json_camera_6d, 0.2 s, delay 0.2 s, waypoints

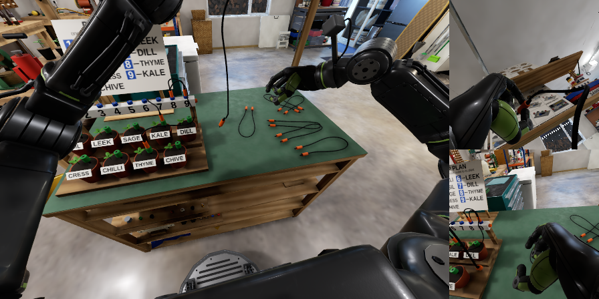R 128 -159 450, -71 49 51, -4 -75 66, 19, tips 16 23 107, 17 71 108, 7 44 74, -10 40 66, -21 39 59. L -6 -403 257, 31 -62 72, -12 73 67, 2, tips 18 -34 106, 18 -57 108, 7 -45 63, -10 -43 56, -22 -41 51. Base. Camera 493, 0 -67 -74
{"right": {"position": [0.128, -0.159, 0.450], "rotation": [-0.708, -0.447, -0.547, -0.039, -0.748, 0.662], "gripper": 0.019, "thumb": [0.016, 0.023, 0.107], "index": [0.017, 0.071, 0.108], "middle": [0.007, 0.044, 0.074], "ring": [-0.010, 0.040, 0.066], "little": [-0.021, 0.039, 0.059]}, "left": {"position": [-0.006, -0.403, 0.257], "rotation": [0.943, 0.294, -0.157, -0.115, 0.730, 0.674], "gripper": 0.002, "thumb": [0.018, -0.034, 0.106], "index": [0.018, -0.057, 0.108], "middle": [0.007, -0.045, 0.063], "ring": [-0.010, -0.043, 0.056], "little": [-0.022, -0.041, 0.051]}, "base": [0.000, 0.000, 0.000]}

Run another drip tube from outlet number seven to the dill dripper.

{"right": {"position": [0.128, -0.159, 0.450], "rotation": [-0.707, -0.448, -0.546, -0.040, -0.746, 0.664], "gripper": 0.019, "thumb": [0.017, 0.022, 0.107], "index": [0.017, 0.071, 0.108], "middle": [0.007, 0.044, 0.074], "ring": [-0.010, 0.041, 0.065], "little": [-0.021, 0.039, 0.059]}, "left": {"position": [-0.006, -0.470, 0.183], "rotation": [0.945, 0.276, -0.175, -0.077, 0.709, 0.701], "gripper": 0.000, "thumb": [0.019, -0.042, 0.103], "index": [0.020, -0.050, 0.103], "middle": [0.007, -0.045, 0.063], "ring": [-0.010, -0.043, 0.056], "little": [-0.021, -0.041, 0.051]}, "base": [0.000, 0.000, 0.000]}
